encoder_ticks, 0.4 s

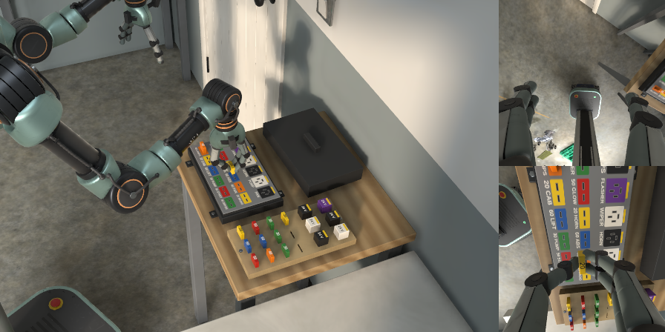R joints 18 18 89 16 -103 25, 525 -359 77, 8 -4 -100, 89 -44 9, 2, tips 0 -10 144, 12 9 146, -12 9 146. L joints 48 -20 62 -14 -111 100, 617 69 196, 0 0 -100, 0 -100 0, 126, tips 0 75 145, 12 -74 147, -12 -74 147. Torso joints 856. Base. Camera -318 -1155 1243, 53 46 -71, 66 -75 1
2256,2254,3061,2225,877,2337,2,0,-10,144,12,9,146,-12,9,146,2595,1823,2751,1888,785,3184,126,0,75,145,12,-74,147,-12,-74,147,856,0,0,2048

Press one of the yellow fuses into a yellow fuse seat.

2264,2089,3078,2062,860,2342,0,0,29,113,12,-25,125,-12,-25,125,2595,1823,2751,1888,786,3184,126,0,75,145,12,-74,147,-12,-74,147,856,0,0,2048
